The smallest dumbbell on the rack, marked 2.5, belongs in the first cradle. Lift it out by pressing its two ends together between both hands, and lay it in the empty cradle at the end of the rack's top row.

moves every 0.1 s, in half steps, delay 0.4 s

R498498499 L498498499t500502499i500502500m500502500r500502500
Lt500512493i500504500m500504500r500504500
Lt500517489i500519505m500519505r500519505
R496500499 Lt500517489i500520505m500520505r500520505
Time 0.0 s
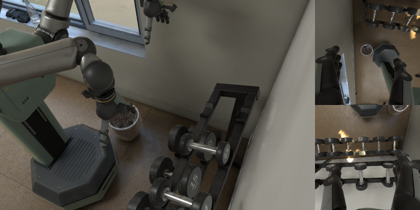C553 R454679367500600499541501591126t500425645i523574647m500574647r477574647e377608354 L485675481499600500459500409126t500576645i523426647m500426647r477426647e415605510

Li500520504m500520504r500520504
Li500520502m500520502r500520502
Li500520501m500520501r500520501
Lt500501499i500520500m500520500r500520500
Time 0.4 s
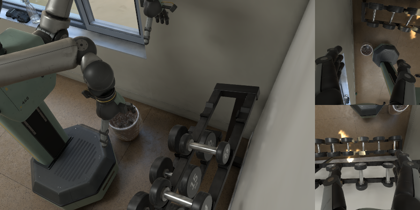C553 R454679367500600499541501591126t500425645i523574647m500574647r477574647e377608355 L485675481499600500459500409126t500586639i523435649m500435649r477435649e415605510

Li500519499m500519499r500519499
Li500519497m500519497r500519497
Li500519496m500519496r500519496
Lt500501499i500519495m500519495r500519495
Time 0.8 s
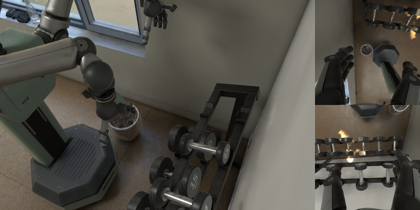C553 R454679367500600499541501591126t500425645i523574647m500574647r477574647e377608355 L485675481499600500459500409117t500594633i523460652m500460652r477460652e415605510

Lt500501500i500518494m500518494r500518494
Li500515494m500517493r500517493
Lt500501500i500510495m500515493r500513494
L496498499t500503498i500506495m500511493r500509494
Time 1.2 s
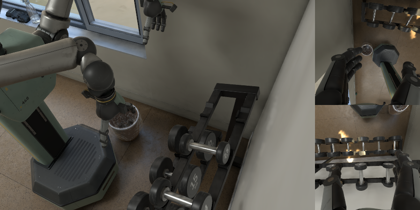C553 R454679367500600499541501591126t500425645i523574647m500574647r477574647e377608355 L485675481499600500459500409096t500595633i523482649m500482649r477482649e415605510

L493496498i500503497m500507494r500506495
Lt500502499m500505495r500504495
L496496499m500504495r500504495
Lt500499501m500504495
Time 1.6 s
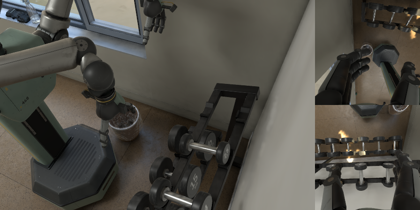C553 R454679367500600499541501591126t500425645i523574647m500574647r477574647e377608355 L485675481499600500459500409078t500596632i523498643m500501641r477500642e415605510

Lt500498501m500503495
Rt500491496i500499499m500499499r500499499 Lt500499501m500503495
Rt500485491i500491502m500491502r500491502
Rt500482488i500480505m500480505r500480505 Lt500501499
Ri500480505m500480505r500480505 Lt500500499
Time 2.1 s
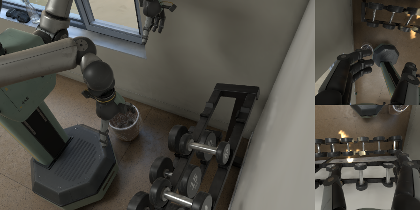C553 R454679367500600499541501591126t500425645i523574647m500574647r477574647e377608355 L484675481499600500459500409072t500598631i523501640m500509633r477507635e415605510

Ri500480504m500480504r500480504
Rt500496497i500480502m500480502r500480502 Lt500501499
Ri500480501m500480501r500480501
Ri500480500m500480500r500480500
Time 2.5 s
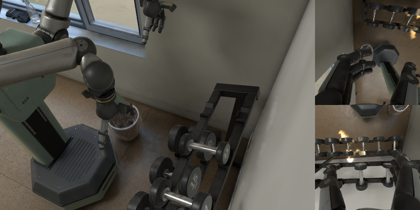C553 R454679367500600499541501591126t500412638i523562650m500562650r477562650e377608355 L484675481499600500459500409069t500598631i523501640m500511629r477507635e415605510

Ri500480498m500480498r500480498
Ri500481497m500481497r500481497
Rt500499499i500481496m500481496r500481496
Rt500498499i500482495m500482495r500482495
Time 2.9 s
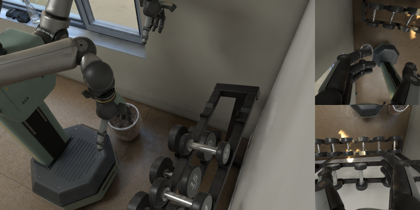C553 R454679367500600499541501591115t500406633i523539652m500539652r477539652e377608355 L484675481499600500459500409070t500598630i523501640m500511629r477507635e415605510

Rt500498499i500482494m500482494r500482494
Rt500498499i500485494m500485494r500485494
Rt500498499i500489494m500489494r500489494
R496498499i500493495m500493495r500493495
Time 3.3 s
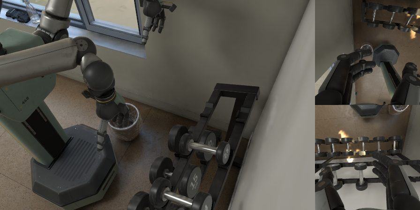C553 R454679367500600499541501591094t500405633i523516649m500516649r477516649e377608355 L484675481499600500459500409070t500599630i523501640m500511629r477507635e415605510

R494498500i500495495m500495495r500495495
Rt500501500i500496495m500496495r500496495
Ri500496495m500496495r500496495
R498498499i500496495m500496495r500496495
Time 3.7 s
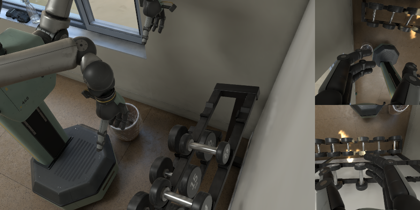C553 R454679367500600499541501591079t500402631i523499642m500499642r477499642e377608355 L484675481499600500459500409070t500599630i523501640m500511629r477507635e415605510

Rt500499500i500497496m500497496r500497496
R498498499501498498500 L498498499496494499500
R496500499502496493500 L498500499489484497500e493506521
R496500499502494491500 L495502497481472497500e484510540
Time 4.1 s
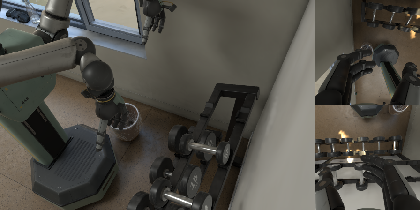C553 R454679367500600499541501591073t500403631i523494636m500494636r477494636e377608354 L484675481499600500459500409070t500599630i523501640m500511629r477507635e415605510

R495500497503490489500 L493502496475462499500e483522559
R498502499504488484500 L497504497465452499500e487542580
R500504500505486480500 L498506494457444503500e484562600
R501504502504484476500 L499508490450440507500
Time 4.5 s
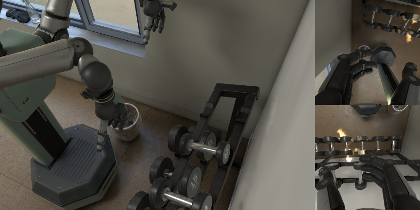C553 R454679367503600500539499592072t500402631i523492633m500492633r477492633e376608352 L485675480500600495467495406070t500599630i523501640m500511629r477507635e414606512

R501504502503482474500 L500508485444436513500
R502506501503482474500 L504508482441436520500
R502508501503484474500 L506508478440438525500
R505510503501484475500 L509508473442442530500
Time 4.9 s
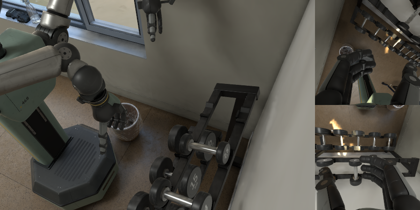C553 R455680367515599504529492595072t500402631i523492633m500492633r477492633e371608341 L484677478506595468503468405070t500599630i523501640m500511629r477507635e410614529

R505510503501484475500 L512508468442444539500
R505512505499484473500 L514508461442446545500
R507514504499484473500 L517508456445448550500e526648491
R508514506499484473500 L522508451449452555500
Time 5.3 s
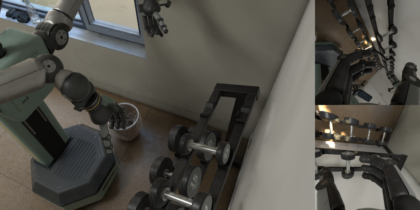C553 R456682368532594509515486598072t500402631i523492633m500492633r477492633e364611329 L486679473516575436549438439070t500599630i523501640m500511629r477507635e410644551

R508514506497486472500 L525506448452456559500
R510518508497486472500 L527504441451458563500
R512520507495486472500e496518478 L530506434452460567500e525564468
R515520508495486472500 L536504428454462568500e535556460
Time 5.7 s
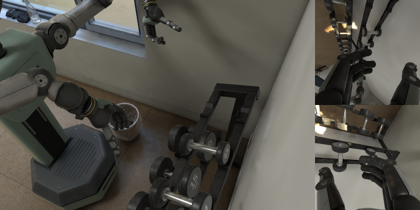C553 R459685369548587513500485599072t500402631i523492633m500492633r477492633e359615320 L491680464524551417585447492070t500599630i523501640m500511629r477507635e416679554

R513522511493486473500 L539500423457462570500e543550451
R515524510493488473500 L542500418459464571500e552548438
R517524510493488473500 L545500413461466571500e560546424
R518528512491488474500 L550500410461466571500
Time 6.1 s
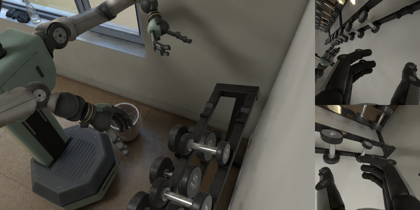C553 R462689371565574517485491598072t500402631i523492633m500492633r477492633e357620313 L499681448532532411594505535070t500599630i523501640m500511629r477507635e422697547

R520528513490490472500 L550498408463466570500
R523528517490490472500 L550496410466468567500
R523532517488492472500 L550496410467468563500
R526534518486492473500 L550498410469466560500
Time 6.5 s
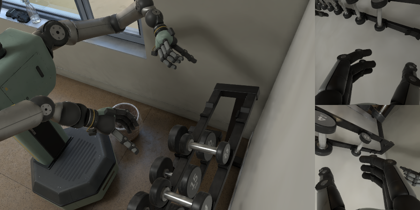C553 R466694374576563519475500597072t500402631i523492633m500492633r477492633e359624310 L508681432539526411570555546070t500599630i523501640m500511629r477507635e431704536

R526536520486492473500e542544503 L551498407471466560500
R530538519486494473500 L551496407472466555500
R531540521484494473500 L552494409473466553500
R533544522484494473500e549584499 L552494409474464550500
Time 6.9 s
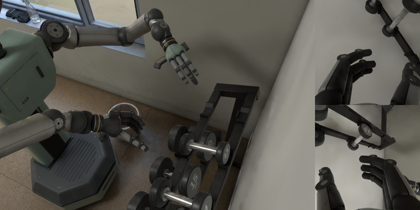C553 R472700378586548520470514594072t500402631i523492633m500492633r477492633e365632309 L519681411547525415522590539070t500599630i523501640m500511629r477507635e443709516

R535544524484496473500e546604496 L552494409476462548500
R535546522483498476500e545610504 L550496410477462546500
R533544524484498478500e542598518 L546496417478464541500
R531540523486498479500e540580526 L541494429480466534500
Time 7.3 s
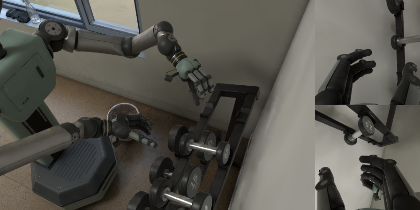C553 R480709382592532521469530590072t500402631i523492633m500492633r477492633e374642310 L531680391556530423475595519070t500599630i523501640m500511629r477507635e452707492

R529536521488498480500e537570529 L536496441485470527500
R523526517489500484500e524560529 L527496455489476520500
R516522514491500490500e518548520 L522500465492480515500
R511512509496500493500e510534514 L513498480494486510500
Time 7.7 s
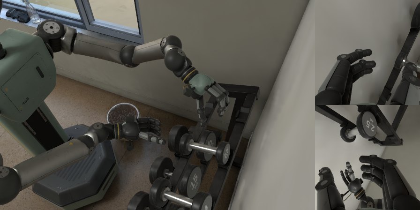C553 R488718388596518519474545585072t500402631i523492633m500492633r477492633e384663311 L542679372564538433444582492070t500599630i523501640m500511629r477507635e455699469

Re508516508 L502498491
L498498501
hold
L499500502
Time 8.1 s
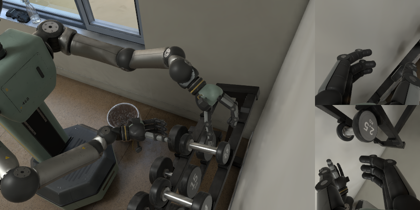C553 R494724391598509519479554582072t500402631i523492633m500492633r477492633e390677317 L548678362569543442435571475070t500599630i523501640m500511629r477507635e454690454

hold
hold
L499498502
R498496501
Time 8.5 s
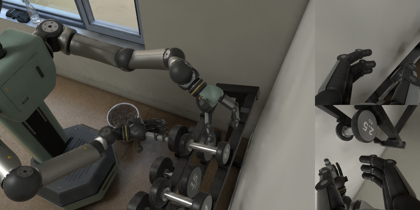C553 R494724391598509519479554582072t500402631i523492633m500492633r477492633e391677317 L548678362569543442435571474070t500599630i523501640m500511629r477507635e454690454

hold
L498498501
hold
R498500501
R498508501e501512502 L496506501e499510496
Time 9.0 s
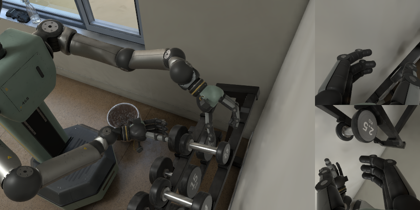C553 R494724391598509519479554582072t500402631i523492633m500492633r477492633e391677317 L549679362569543442435571475070t500599630i523501640m500511629r477507635e454690454

R498522501e500526500 L496520501e497526497
R500536500e500540500 L498538501e499536496
R500546500e501550502 L498546501e499544498
R498554501e503556503 L498554501e498552501
R496548501e501550502 L498548501e500546500
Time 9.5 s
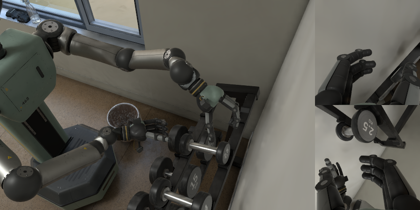C553 R494725391598509519479554582072t500402631i523492633m500492633r477492633e391678317 L549679362569542442435572475070t500599630i523501640m500511629r477507635e454691454

R496542501e501546502 L496540501e500542500
R498542501e501546502 L496538501e499540498
R498538501e501544502 L498538501e499538498
R498536501e500542500 L498536501e499536498
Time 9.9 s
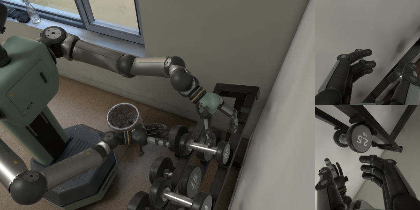C553 R494737391598509519479554582072t500402631i523492633m500492633r477492633e391690318 L549691362569543442435571475070t500599630i523501640m500511629r477507635e454704454

R498536501e500540500 L496534501e499536498
R498536501e500540500 L496534501e499536498
R498530501e500536500 L498530501e501532496
R498520501e499528498 L498520501e501522496
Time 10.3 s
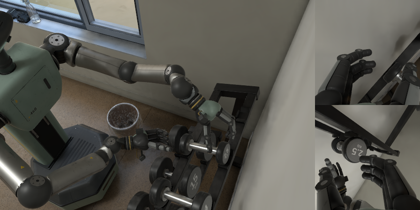C553 R494744391598509519479554582072t500402631i523492633m500492633r477492633e391697318 L549699362569543442435571474070t500599630i523501640m500511629r477507635e454711454

Re499514498
hold
hold
hold
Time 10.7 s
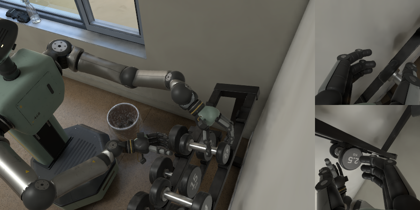C553 R494753391598509519479554582072t500402631i523492633m500492633r477492633e391705318 L549707362569543442435571475070t500599630i523501640m500511629r477507635e454719454

hold
R511486501498500501500 L498508494498500501500
R524474504 L501520487
R533474499 L507536488
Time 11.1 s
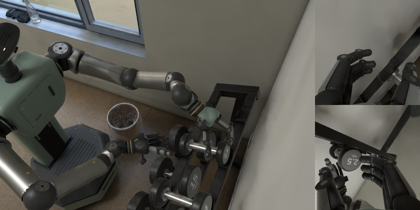C553 R494753391598509519479554582072t500402631i523492633m500492633r477492633e391707317 L549708362569543442435571475070t500599630i523501640m500511629r477507635e454720453

R535484492 L512548491
R536486488 L512550492
R536486488 L511544495499500498500
R532486489e508498508 L506534498
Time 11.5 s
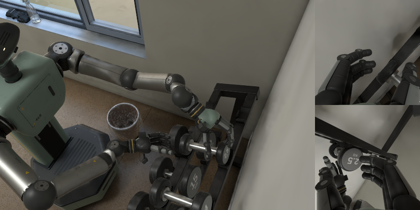C553 R497751391598509519479554581072t500402631i523492633m500492633r477492633e391705318 L549710361569542441435571474070t500599630i523501640m500511629r477507635e454721453

R526488491e506498509 L502524501
R519490493e506498507 L495514504
R514492492e504500505 L486508504
R511490489e502496501 L479508506
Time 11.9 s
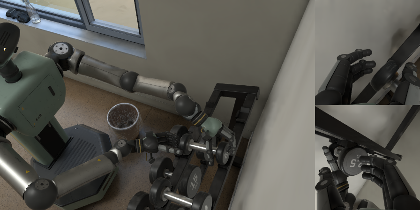C553 R505748389598509519479554581072t500402631i523492633m500492633r477492633e392705319 L552721359569542441435571474070t500599630i523501640m500511629r477507635e453724452

R516484481 L474510505
R521480478i500499499r500500501 L474518503m500501499
R524476473i500497499m500498500r500498502 L474520503m500507494r500507495
R528472472i500496498m500496500r500497502 L478518504m500513489r500514490
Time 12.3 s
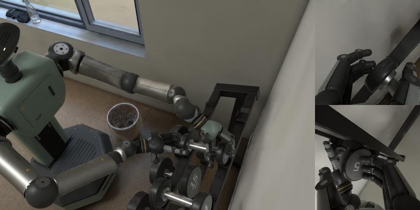C553 R509746388598510519479554581072t500402631i523492633m500492633r477492632e393704320 L552725359569542441435571474070t500599630i523501640m500511629r477507635e452728454

R528468472i500493497m500493499r500493501 L482512503m500516488r500517489
R528458472501504496500i500490496m500491499r500492500 L482504503
R528448472 L482494503
R524440475 L481484505
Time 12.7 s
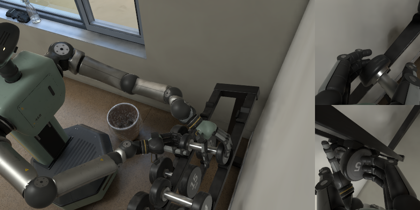C553 R509746388597510520477554581074t500402631i523494634m500494633r477494633e392703320 L548726360570541441436572473081t500599630i523501640m500501637r477496641e451732456

R521434478 L475476509
R518432481 L470470512
R516432481 L470468512
R517438479 L472476512
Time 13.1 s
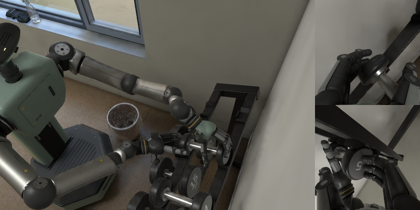C553 R509745387597511521476554580076t500402631i523496637m500496637r477495636e392703319 L547726360569541441435571474082t500599630i523501640m500499638r477495642e451732456

R521444478 L474480509
R523450477 L477486508e502500506
R523452477 L477488508
hold
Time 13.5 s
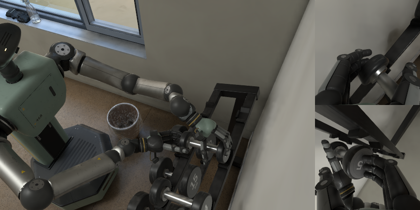C553 R508740388597512521476554581076t500402631i523496637m500496637r477496637e390700317 L547721360569541440435571474082t500599630i523501640m500499638r477494643e452731456

hold
R525458477
hold
R525458479 L480494510
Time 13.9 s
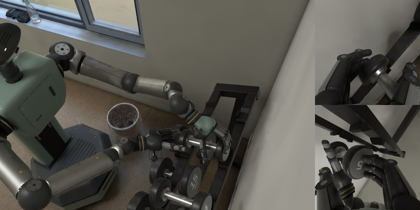C553 R508738388597512521476554581076t500402631i523496637m500496638r477496637e390698316 L546719360569542440435571474082t500599630i523501640m500499639r477494643e452729456

R530458490 L484494519
R536458503e519492524 L492492531
R539458514e526494536 L500492546
R544458523e530502544 L507492556
R551460534e535506551 L510492566
R555462543e537508560 L515492577
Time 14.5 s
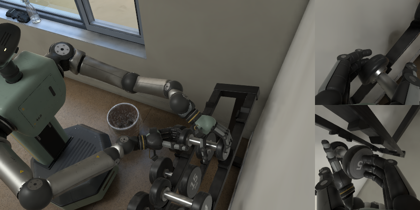C553 R508738390597512521476554581076t500402631i523496637m500496637r477495637e390699317 L547719362569542440435571474082t500599630i523501640m500499639r477494643e452729456

R562460554e543510573 L520490588
R566460559e541516582 L524490597
R567458563e541514588 L528490602
R566466561e536516596 L525498601
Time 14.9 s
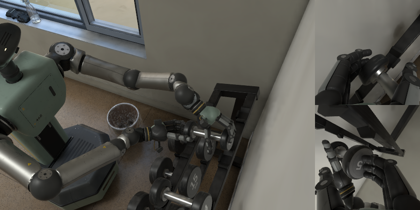C553 R514738400597512521476554581076t500402631i523496637m500496637r477495637e396699325 L552719373569542440435571474082t500599630i523501640m500499638r477495642e454729461

R566464551 L523494591
R559466542 L518496582
R555468527 L513498571
R550470515 L508498560
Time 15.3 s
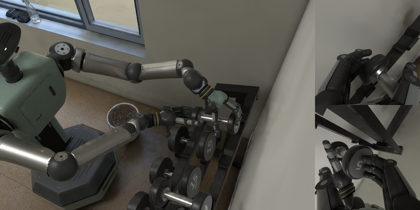C553 R523738419597511522476554580075t500402631i523495637m500495637r477495637e404703341 L562719392569542440435571474082t500599630i523501640m500499639r477495642e456727470

R545470506 L503498551
R541468497 L499500542
R531466483 L491498527
hold
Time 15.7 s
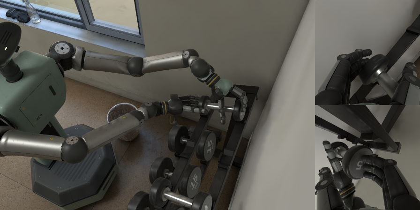C553 R531739433597511522476554580076t500402631i523495637m500496637r477495637e409707359 L570720406569541440435571474082t500599630i523501640m500499639r477495643e457723477

hold
hold
R520472468 L480498510
R516480467 L477504508
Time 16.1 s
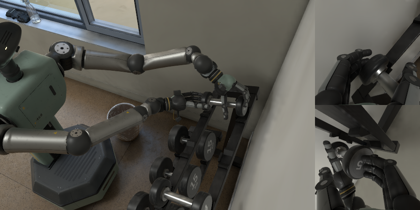C553 R534740439597511522476554580076t500402631i523495637m500496638r477495637e410710368 L573721412569541440435571474082t500599630i523501640m500499639r477495643e458721479

R518484466 L479508508
R524482467 L484508509
R527480468 L486508508
R527480468 L486508508
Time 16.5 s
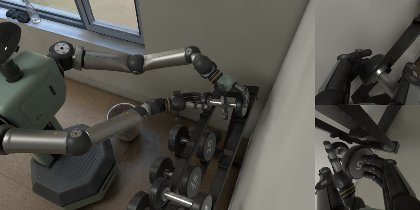C553 R533741438597511522476554580075t500402631i523494636m500495638r477495637e410710367 L573722411569541440435571474082t500599630i523501640m500499639r477495642e457722479

R525478468 L486506508
R525480468 L483506507
R521486471 L485508506
R520492476 L491508506
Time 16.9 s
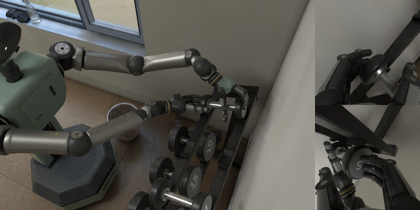C553 R533745438597511522476554580075t500402631i523494636m500495637r477495637e409712368 L573725411569541440435571474082t500599630i523501640m500500639r477496642e457724479

R516496481 L499504504
R508498485i500501497m500500496r500500496 L505500503
R504500491i500505499m500503498r500503498 L508496500
R499504496i500508500m500506499r500506499 L512494499
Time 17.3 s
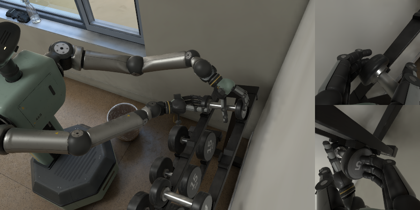C553 R534745438597509522477554581073t500402631i523491635m500493636r477493635e409714369 L573726411569541440435572474082t500599630i523501640m500500639r477496642e457724479

R489504505i500508502m500503498r500504499 L512492497
R478502510i500501502m500500499r500501500 L508488492m499508493r499508493
R475500507i500498501m500497500r500498500 L506486492m499506495r499506495
R472502503r500497501 L505482495m500504496
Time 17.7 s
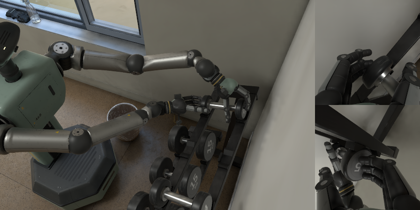C553 R535746438598508519479554581073t500402631i523491631m500493633r477493632e409716372 L576725410569541441435571474072t500599630i523501640m500509631r477505636e458720477

R467502501i500497500e501492481 L498474499
R462500498i500498500r500498500 L488462503
R456494489m500499500 L479448508r500501499
R449492481 L474436509
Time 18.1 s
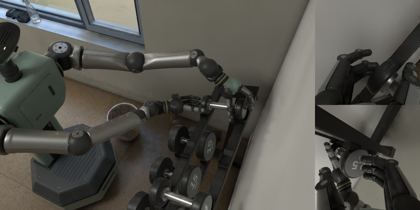C553 R531748439598509519479554581074t500402631i523494633m500494633r477494632e409716370 L579723409569542441435571474064t500599630i523501640m500518624r477514629e459714473

R447486471 L466434513
R450484468 L465440516
R469488479 L476464511
R490494492
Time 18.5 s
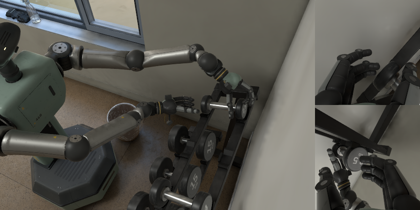C553 R522748438598509519479554581072t500402631i523492633m500492633r477492633e409713363 L577715410569542441435571474063t500599630i523501640m500519623r477516628e459711474

hold
hold
hold
hold
